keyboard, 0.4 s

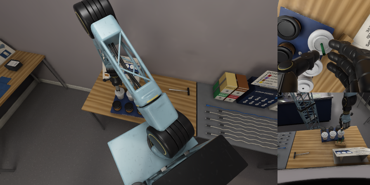R -186 951 671, -1 99 13, -17 -12 98, 18, tips 0 -21 176, 30 19 178, 0 20 178, -30 19 178. Base. Camera 1176, 0 84 54, 100 0 0

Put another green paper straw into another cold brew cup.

> d15 r17 w40 i1
